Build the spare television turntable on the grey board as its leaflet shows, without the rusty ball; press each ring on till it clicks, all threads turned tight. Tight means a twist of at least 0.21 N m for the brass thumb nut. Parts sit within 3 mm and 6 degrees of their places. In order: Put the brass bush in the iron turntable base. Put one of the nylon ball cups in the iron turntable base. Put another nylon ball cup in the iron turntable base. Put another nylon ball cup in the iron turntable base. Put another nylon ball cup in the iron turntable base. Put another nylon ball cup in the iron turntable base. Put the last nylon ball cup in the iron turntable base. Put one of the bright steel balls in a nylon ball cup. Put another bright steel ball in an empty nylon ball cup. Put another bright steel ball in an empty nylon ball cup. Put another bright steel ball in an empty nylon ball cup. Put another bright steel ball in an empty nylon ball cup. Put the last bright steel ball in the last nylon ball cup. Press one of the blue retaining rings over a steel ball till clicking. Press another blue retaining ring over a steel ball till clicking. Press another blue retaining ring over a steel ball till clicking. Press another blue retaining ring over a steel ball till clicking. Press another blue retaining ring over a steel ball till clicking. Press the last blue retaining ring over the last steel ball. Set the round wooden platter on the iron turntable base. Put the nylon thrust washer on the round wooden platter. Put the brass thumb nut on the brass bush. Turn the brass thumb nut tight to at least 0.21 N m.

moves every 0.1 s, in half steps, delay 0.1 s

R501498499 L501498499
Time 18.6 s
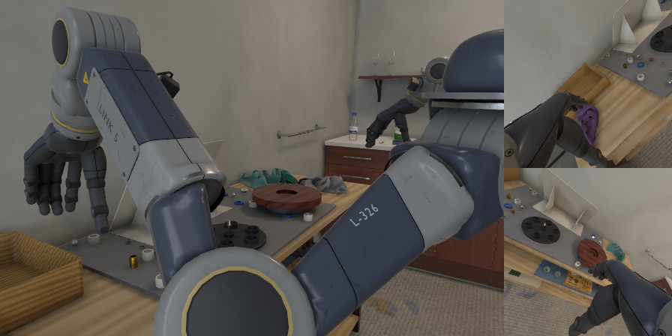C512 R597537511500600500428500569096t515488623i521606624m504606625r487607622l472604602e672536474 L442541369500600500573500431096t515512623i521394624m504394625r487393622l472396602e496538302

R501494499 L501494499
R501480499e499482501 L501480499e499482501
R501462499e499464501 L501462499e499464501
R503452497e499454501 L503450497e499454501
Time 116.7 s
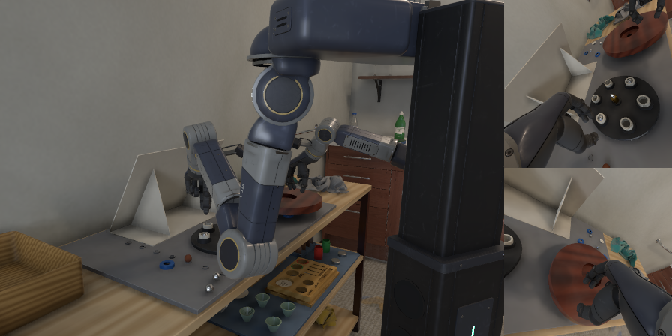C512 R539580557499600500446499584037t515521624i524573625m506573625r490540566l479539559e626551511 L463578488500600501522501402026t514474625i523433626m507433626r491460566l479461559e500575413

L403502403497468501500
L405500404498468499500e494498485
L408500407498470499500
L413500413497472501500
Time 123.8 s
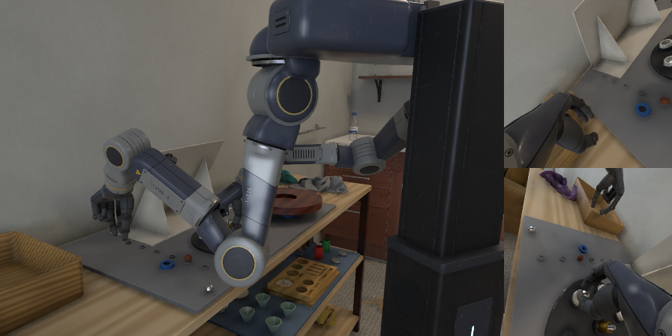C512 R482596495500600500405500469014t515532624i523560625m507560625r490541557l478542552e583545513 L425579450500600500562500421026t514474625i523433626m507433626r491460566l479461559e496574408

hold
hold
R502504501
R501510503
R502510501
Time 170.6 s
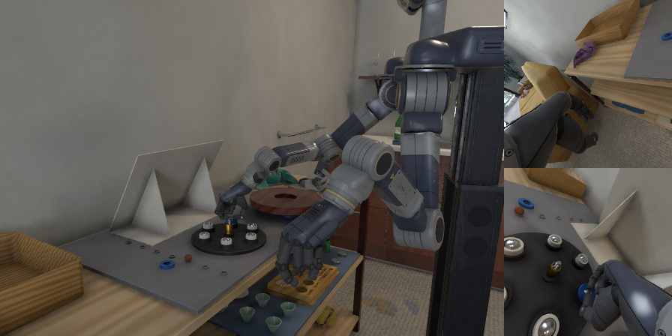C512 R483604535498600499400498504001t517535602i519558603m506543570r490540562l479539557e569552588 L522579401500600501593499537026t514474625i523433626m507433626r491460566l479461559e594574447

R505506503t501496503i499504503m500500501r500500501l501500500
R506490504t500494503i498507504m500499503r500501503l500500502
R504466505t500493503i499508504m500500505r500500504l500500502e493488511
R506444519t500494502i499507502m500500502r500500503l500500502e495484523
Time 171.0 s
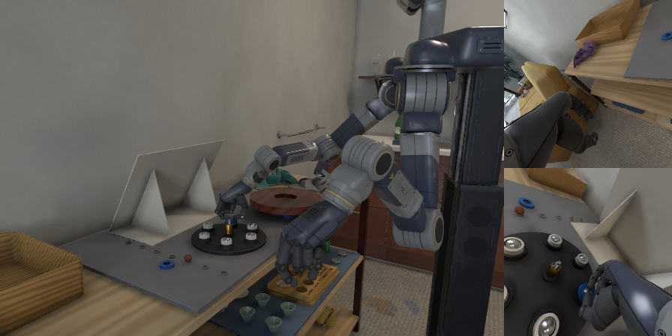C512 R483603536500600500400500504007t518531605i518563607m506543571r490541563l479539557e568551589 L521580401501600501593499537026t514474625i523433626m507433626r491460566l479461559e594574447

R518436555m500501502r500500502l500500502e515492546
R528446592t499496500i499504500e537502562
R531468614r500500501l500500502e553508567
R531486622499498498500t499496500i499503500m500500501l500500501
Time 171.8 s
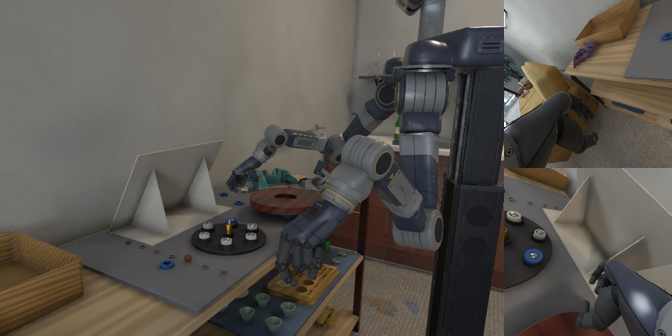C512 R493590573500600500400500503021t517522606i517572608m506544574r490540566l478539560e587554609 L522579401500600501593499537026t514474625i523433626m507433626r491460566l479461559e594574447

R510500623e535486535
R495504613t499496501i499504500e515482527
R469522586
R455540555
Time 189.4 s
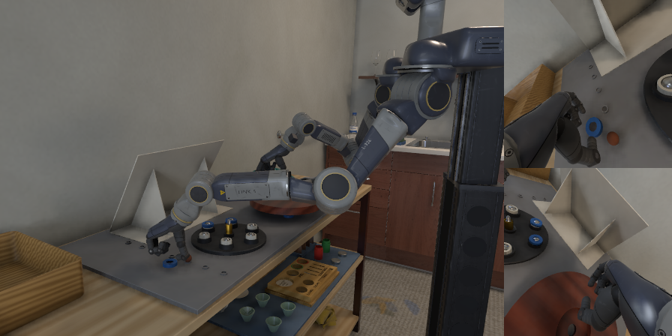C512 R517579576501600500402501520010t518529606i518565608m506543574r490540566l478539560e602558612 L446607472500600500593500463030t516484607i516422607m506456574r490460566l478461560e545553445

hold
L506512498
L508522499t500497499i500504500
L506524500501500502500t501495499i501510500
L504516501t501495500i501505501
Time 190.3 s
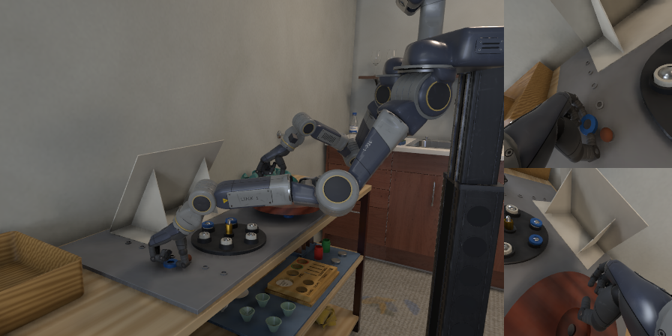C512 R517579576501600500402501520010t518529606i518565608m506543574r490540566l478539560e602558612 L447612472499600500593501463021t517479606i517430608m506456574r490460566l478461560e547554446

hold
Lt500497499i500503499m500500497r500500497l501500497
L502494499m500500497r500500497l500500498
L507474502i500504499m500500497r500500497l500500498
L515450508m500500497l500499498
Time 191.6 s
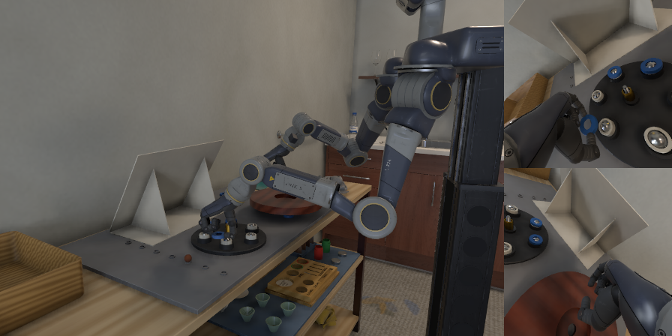C512 R517579576502600500402501520010t518529606i518565608m506543574r490540566l478539560e602558612 L482600493499600500593501463020t517478606i517431607m506456566r490459559l478460554e575572450

L573502544
L560502535
L544502526
L531502517
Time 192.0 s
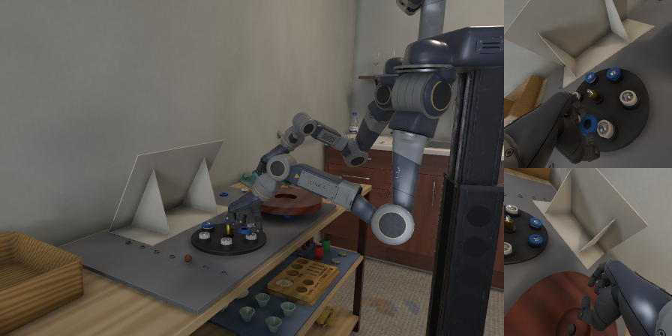C512 R517579576501600500402501520010t518529606i518565608m506543574r490540566l478539560e602558612 L495600501499600500593501463020t517478606i517431607m506456566r490459559l478460554e583574454

L518502509
L507504502
hold
hold
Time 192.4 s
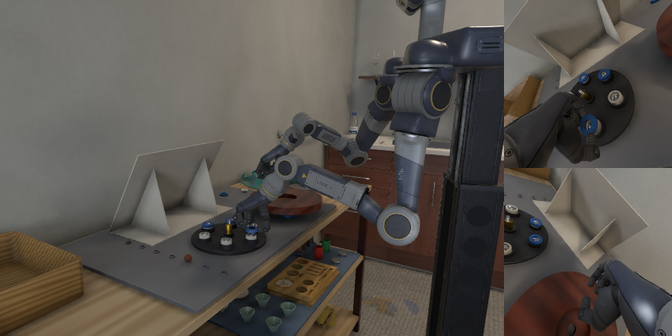C512 R517579576501600500402501520010t518529606i518565608m506543574r490540566l478539560e602558612 L499601504500600500593500463020t517478606i517431607m506456566r490459559l478460554e586575456

hold
L497508499
L498516501
L500518500
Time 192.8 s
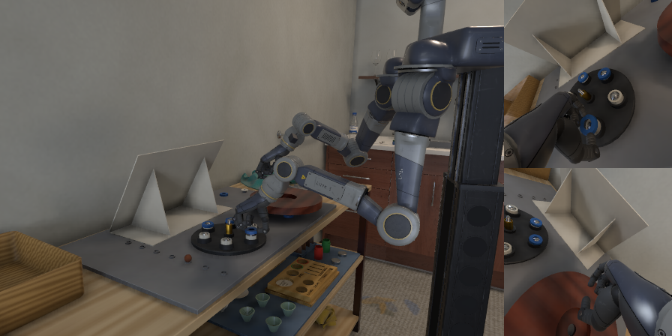C512 R517579576501600500402501520010t518529606i518565608m506543574r490540566l478539560e602558612 L499602504500600500593500463020t517478606i517431607m506456566r490459559l478460554e586575456

L500516500
L501510497
hold
hold
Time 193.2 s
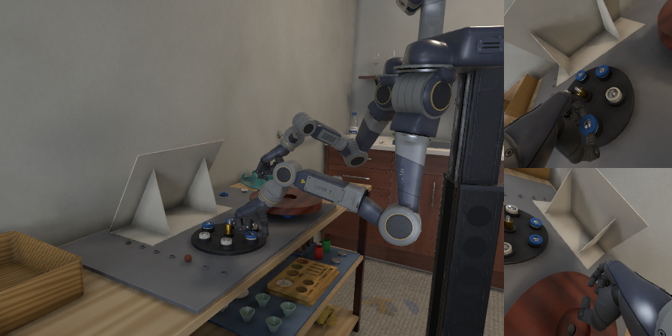C512 R517579576501600500402501520010t518529606i518565608m506543574r490540566l478539560e602558612 L499605504500600500593500463020t517478606i517431607m506456566r490459559l478460554e588575456

hold
Lt500499500i500502500
Lt500500501i500501500
Lt500502500i500499500
Lt500503500i500497500
Lt498503500
Lt500502500
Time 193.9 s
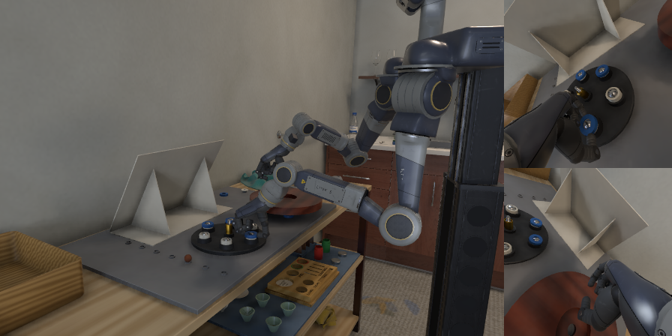C512 R517580576501600500402501520010t518529606i518565608m506543574r490540566l478539560e602558612 L499605504500600500593500463024t517481607i517428608m506456566r490459559l478460554e588575456

Lt500500499i499498500m500500503r500500502l500500502
Lt500499500m500500505r500502503l500500503
L502490499m500500506r500502503
L504478499i500499500m500500504r500501503
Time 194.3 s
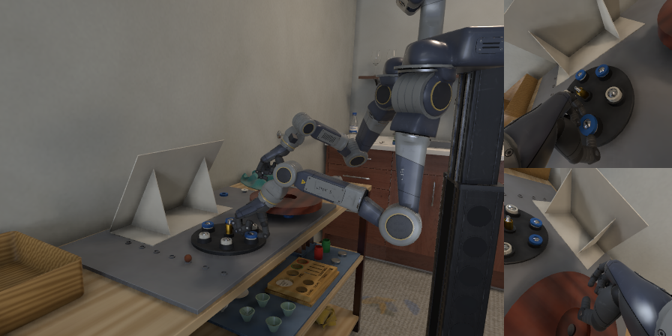C512 R517579576501600500402501520010t518529606i518565608m506543574r490540566l478539560e602558612 L499604504500600500593500463025t516481607i516426608m506457571r491461562l478460557e587575456

L504476499t501493500i501509500m500500503r500499504l501501503
L504486499t501489500i501511500
Lt500498499i500502499r499499501
Lt500501500i500502500r499500500
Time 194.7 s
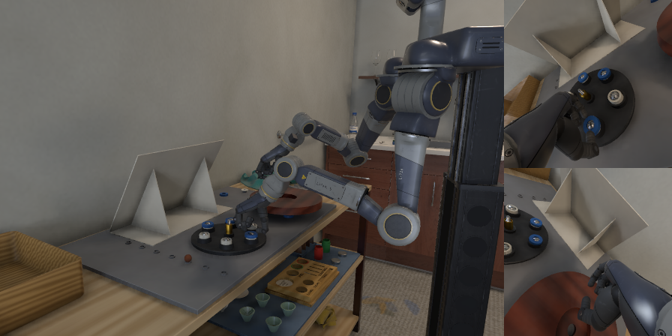C512 R517579576501600500402501520010t518529606i518565608m506543574r490540566l478539560e602558612 L499601504500600500593500463013t517473607i517434608m506457574r491460566l479461559e587575456

Lt500501500i500503500
L502502499t501498500
Lt501496500
L502504499t501495500i500501500
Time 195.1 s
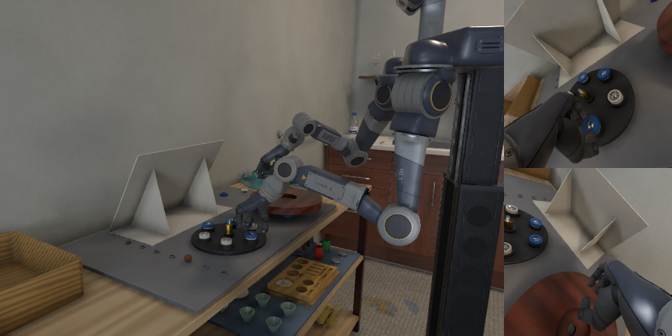C512 R517579576501600500402501520010t518529606i518565608m506543574r490540566l478539560e602558612 L499602504500600500593500463012t517473606i518436608m506457574r490460566l479461559e587575456

L502508499t500499500
L501514497t500497498i501505498m500500499r500500499l500500499
L501518497t500499500i500501500m500500501r501500500l500501500
L504526499t500498500i500502500m500500499
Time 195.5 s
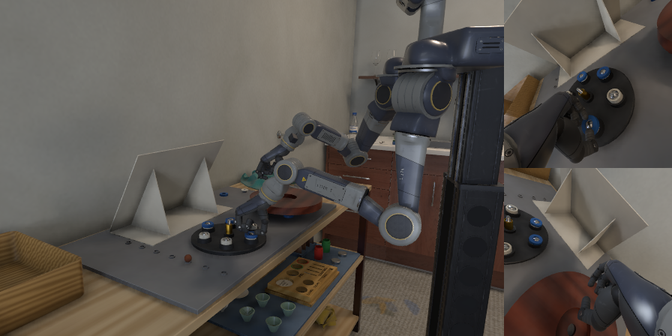C512 R517579576501600500402501520010t518529606i518565608m506543574r490540566l478539560e602558612 L499603504499600500593501463008t517470605i518438606m506457574r490460565l479461559e587575456

L504528499t501495499i501504499m500500497r500499498l500500498
Lt501494499i501506499r500500497l501500497
Lm500500497l501499497
L506524498t501499501i500503501m500500497r500500497l501499497
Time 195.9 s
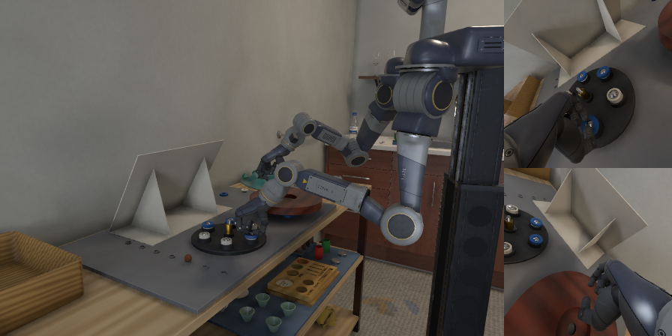C512 R517579576501600500402501520010t518529606i518565608m506543574r490540566l478539560e602558612 L499604504498600501593502463002t518466603i519442604m506457571r491460563l479461557e588575456

Lt500500502i499500502m500500497
Lt500504504i499497504m500500497r499499497l500499498
R497496503t500498500i500501500 L506520498t500503503i499498503m500500499r500499499l500499500
R492488521494494502500 L506510498t500501501i500500501m500500501r500500501l500500501
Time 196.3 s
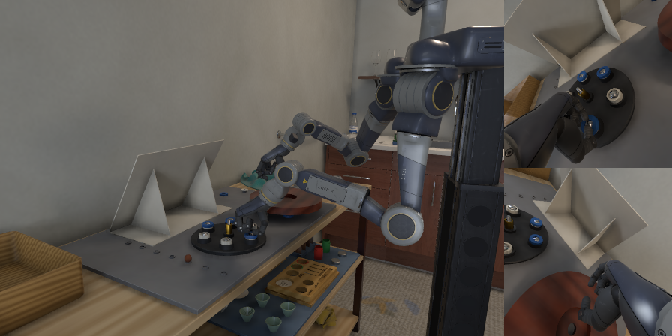C512 R517579576501600500402501520010t518529606i518565608m506543574r490540566l478539560e601558612 L499604504498600501593502463002t517466603i519442604m506457567r490459560l479460554e588575456

R488480540490488501500t499496500i499504499 L506492498t500501500i500499500m500500502e486498490
R484482556486486502500 L504464499t500502500i500498500
R485488564484484503500t499496500i499504500 L496432495t500502500i500498500m500500502r500500501
R486492568482484504500t500497500i500503500 L477406488500498500500t500503502i499497502m500500502r500500502l500500502
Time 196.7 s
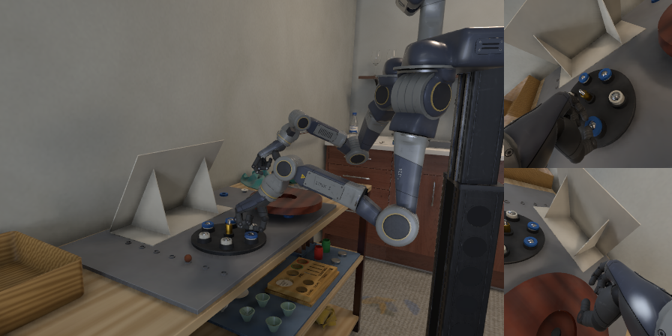C512 R513576587501600491401502510017t517524606i517570607m506543574r490540566l478539560e606556617 L498597504500600500593500463004t517467603i519440604m506457569r490459562l479460555e583575454

R484496568482484504500t500495500i500504500 L450398476499494498500i499497503m500500502
R480504568482484502500 L417418464499492498500t500502502i499497502m500500502r500500502
R479514566484484501500t499496500i499505500 L393448455499492498500i499498501m500500502r500500502l500500502
R481532565484484501500t499497500 L380474449499490498500t500501501m500500502
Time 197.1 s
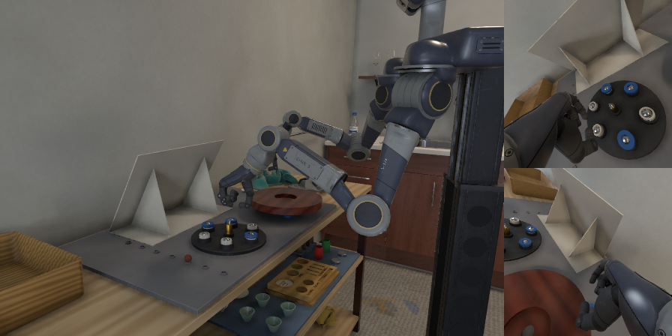C512 R510577600501598479400501499024t517520606i517573607m506543574r490540566l478539560e608554619 L485580498501600499595499467008t517470605i518437607m506457572r490459564l479460557e566568449

R482550562484484501500t499497501i499504500e486488509 L380490447500488500500i500499501m500500502r500500502
R487570551487486500500 L389498450501490502500l500501501
R492582539492490501500t500498500 L401500454501490502500
R497584522494494500500t500499500 L416502462501492502500
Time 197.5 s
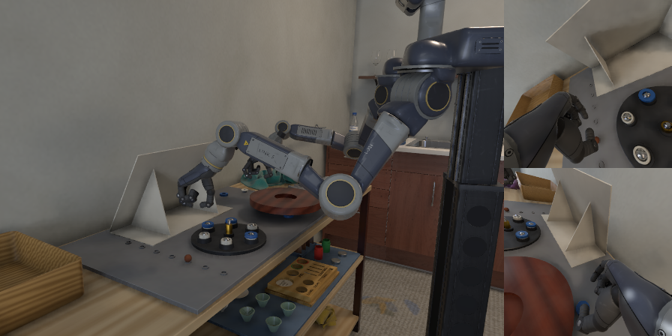C512 R506589612504595468401501488029t516517607i516578607m506543574r490540566l478539560e606552621 L459578487502600499597498475009t518470606i518436608m506457574r490459566l478461559e549557446

R500576513 L433504469501494502500e461458502
R501562504 L452506476499496503500
R503546501 L469506483499496503500
R502526499500500500500
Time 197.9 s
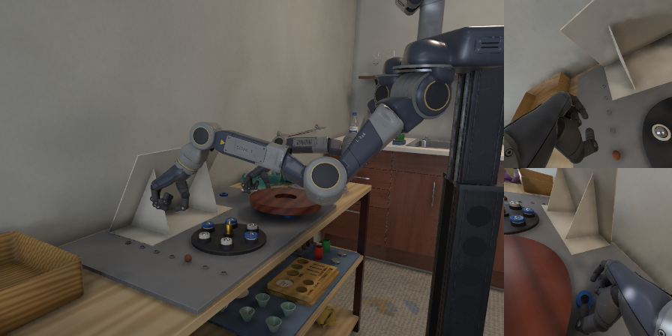C512 R505605615505594466401500486030t516516607i516578607m506543574r490540566l478539560e603554617 L445579481502600499598498479009t517470606i518436608m506457574r490459566l478461559e540548447

L499502496
hold
hold
hold
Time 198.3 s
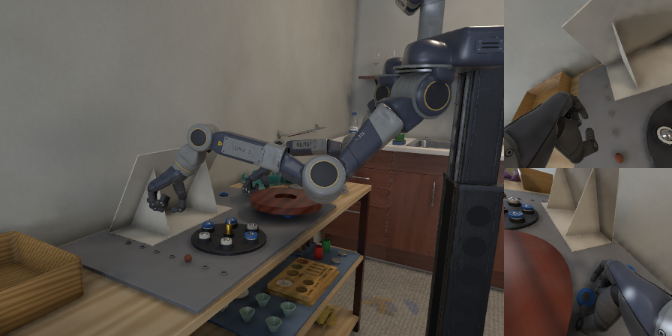C512 R505607615505594466401500486030t516516607i516578607m506543574r490540566l478539560e602555616 L444579481502600499598498479009t518470606i518436608m506457574r490459566l478461559e539547447

R501500497
R504510499501500502500
R506522500t501503499i501496500
R506522500t501505499i501495500
R504518499t501505500i501495500
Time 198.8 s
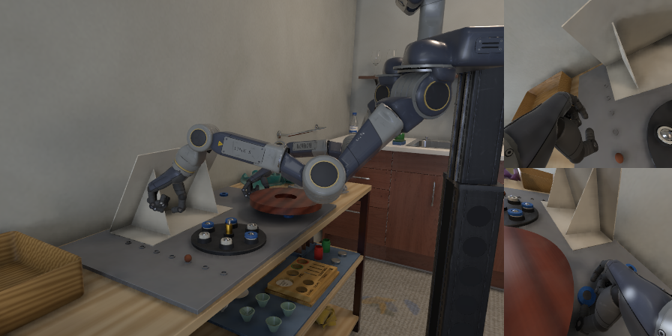C512 R506610615505594466401500486029t516517607i516577607m506543574r490540566l478539560e602556615 L444579481502600499598498479009t518470606i518436608m506457574r490459566l478461559e539547447

Rt500504500i500495500 L502498499
Ri500495500
R501500497
Rt500498500i500499500
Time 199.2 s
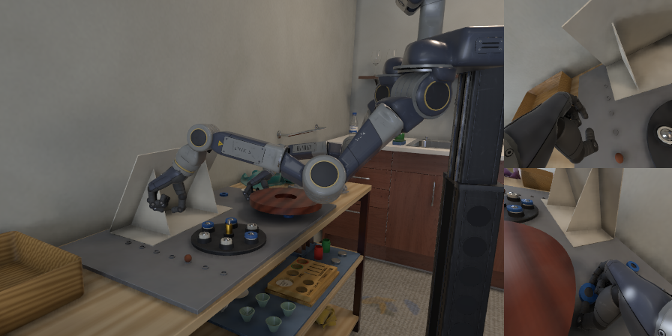C512 R506612615505594466401500486021t517521606i517570608m506543574r490540566l478539560e602556615 L444579481502600499598498479009t518470606i518436608m506457574r490459566l478461559e539547447

Rt500501500i500498499m500500498r500500498l501500498
R502500499m500500497r500500497
R502496499t500503499i500497499m500500497r500500497l501500497
R502472499t500503499m500500497r500500497e502490512
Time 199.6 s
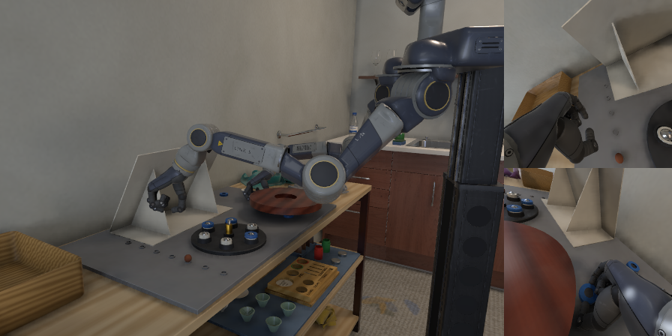C512 R506612615505594466401500486020t517521606i517570607m506543572r490540564l479539558e602556615 L444579481502600499598498479009t518470606i518436608m506457574r490459566l478461559e539547447

R507440502i500496499m500500497r500500497l500500498e511486520
R530414509500498500500m500500497l500500498e528488522
R554406510t500501499i501497499r500501498l500501498e546494519
R572436489i501496499e561512499
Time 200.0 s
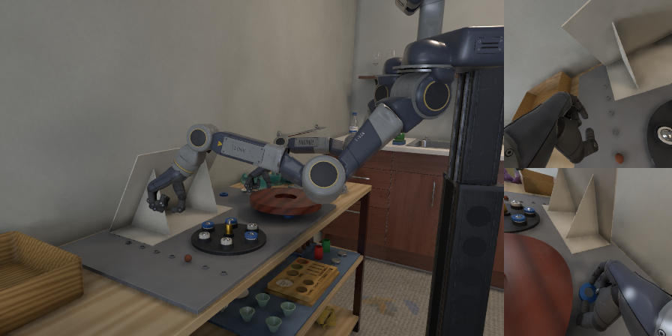C512 R510598616505594467401500485020t517522606i517570608m507543568r490540561l479540555e609554619 L444580481502600499598498479009t518470606i518436608m506457574r490459566l478461559e539547447

R575476459t500502499m500501500e564530477
R542496417m500501499e539534464
R504500383r500501499e507530464
R481500370l500500499e486522469
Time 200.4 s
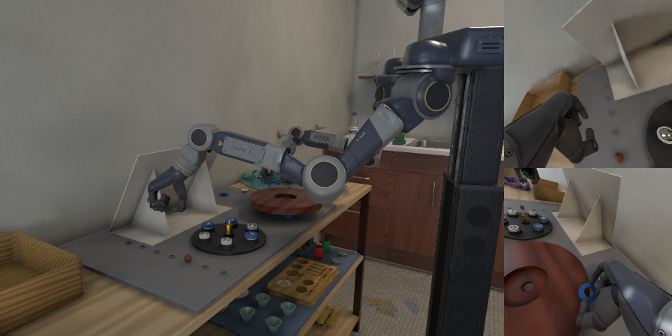C512 R521592604504594467401499485020t517522606i517570608m506544567r490541560l479540554e618561612 L445579481502600499598498479009t518470606i518436608m506457574r490459566l478461559e539547447

R474500370e475516475
R473498372t499501499i500496499e465512478
R472498375m500500501l500500501e458510480
R468498376r500500501e448504481
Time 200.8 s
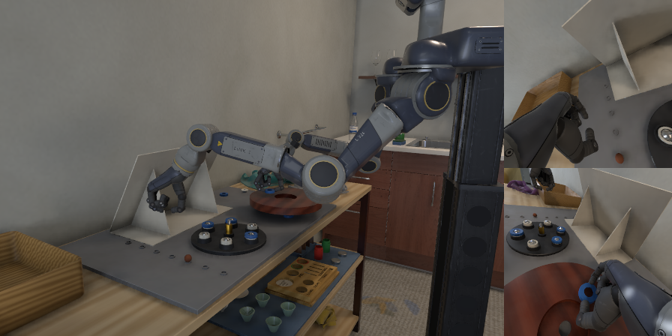C512 R516593579505594467401500485020t517522607i517570608m507544566r490542559l478540553e614564608 L444579481502600499598498479009t518470606i518436608m506457574r490459566l478461559e539547447

R467500374e441500481
R468500376498500501500e434496479
R469500378e429492477
R472504387e432490472
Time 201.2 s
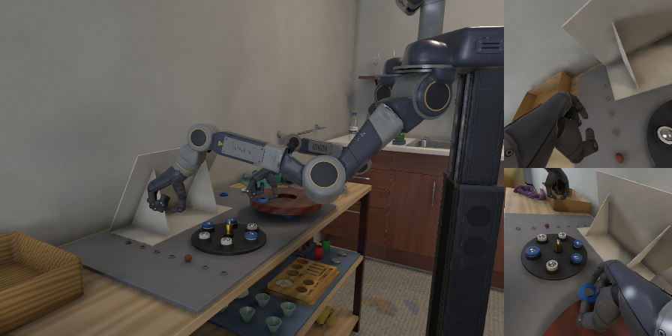C512 R507593548506594466401500485020t517522606i517570608m506544567r490542560l478540554e597563602 L444579481502600499598498479009t518470606i518436608m506457574r490459566l478461559e539547447

R474510399t500502499e437490468
R477518417e450492468
R484526438m500500499r500500499l501500499e464496472
R490530463
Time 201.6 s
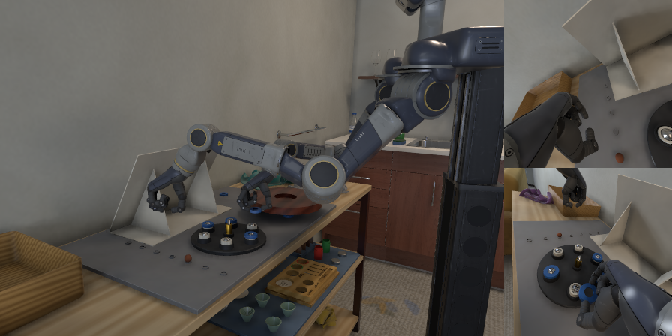C512 R502595529506594466401500485020t517522607i517570608m506544567r490542560l478540554e588562597 L444579481502600499598498479009t518470606i518436608m506457574r490459566l478461559e539547447

R496528482
R501516496t500501499
R503506501m500500501
Rr500500501l500500501
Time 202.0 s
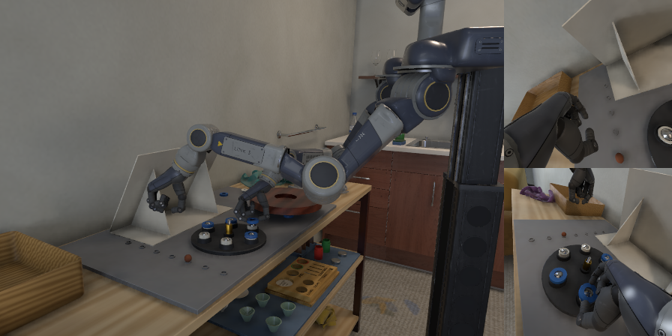C512 R500601523505594466401500485020t517522607i517570608m507544566r490542559l479540554e585562594 L444579481502600499598498479009t518470606i518436608m506457574r490459566l478461559e539547447

R501500502
hold
hold
hold
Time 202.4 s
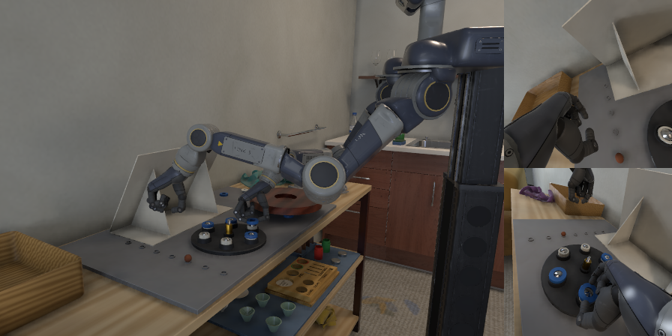C512 R500601524505594466401500485020t517522606i517570608m506544567r490542560l479540554e586563594 L444579481502600499598498479009t518470606i518436608m506457574r490459566l478461559e539547447

hold
hold
R503498503
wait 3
R502506499
R502512499
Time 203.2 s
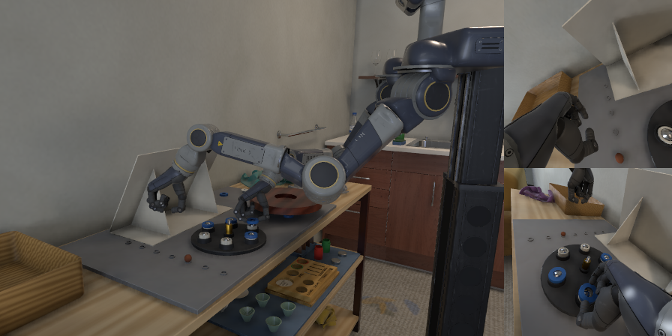C512 R500601524505594466401500485020t517522606i517570608m506544567r490542560l479540554e586563594 L444579481502600499598498479009t518470606i518436608m506457574r490459566l478461559e539547447

R503514501
R503514501
hold
hold
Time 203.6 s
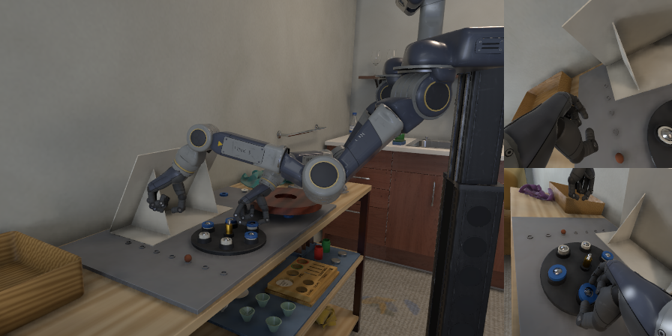C512 R500604524505594466401500485020t517522606i517570608m506544567r490542560l479540554e586563593 L444579481502600499598498479009t518470606i518436608m506457574r490459566l478461559e539547447

hold
Rt500501500i501497499
Rt500501500i500499500
Rt500499500i500501500
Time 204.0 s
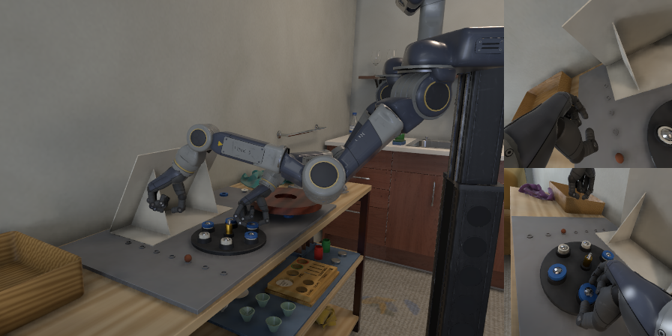C512 R500604524505594466401500485020t517522607i517570608m506544567r490542560l479540554e586563593 L444579481502600499598498479009t518470606i518436608m506457574r490459566l478461559e539547447

Rt500497500i500503500
Rt499496500i499503500
hold
Rt500500499i500502500m500499503r500500502l500500502
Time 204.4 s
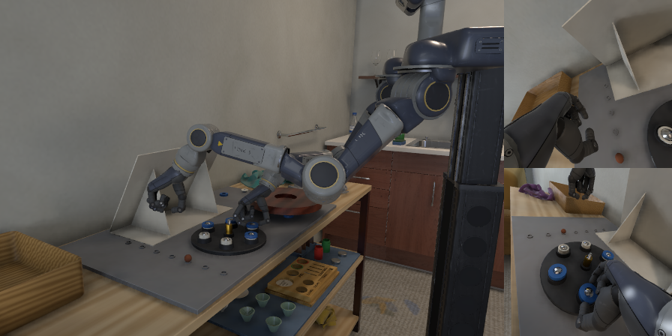C512 R500604524505594466401500485025t516519607i516573608m506544567r490542560l479540554e586563593 L444579481502600499598498479009t518470606i518436608m506457574r490459566l478461559e539547447

Rt500501500m500499505r500498503l500498503
R503496501t500501500m500500505r500498503
R503486501r500499503l500499502
R503478501t500504500i500494500m500500502r500500503l500500502
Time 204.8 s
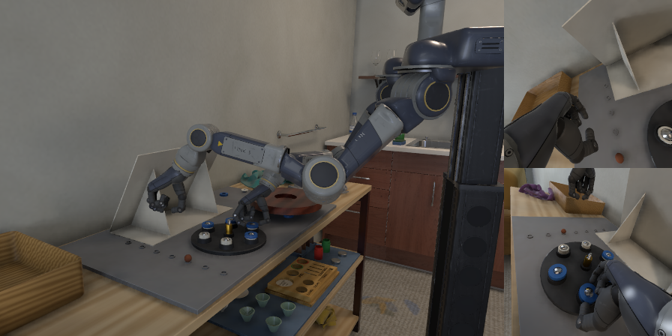C512 R500604524505594466401500485025t516519607i517574608m506544573r491540563l478539557e586563593 L444579481502600499598498479009t518470606i518436608m506457574r490459566l478461559e539547447

R503484501t501511500i501489500
R502492499t500502499i500498499
R502498499t500499500i500497500
Rt501500500i500496500
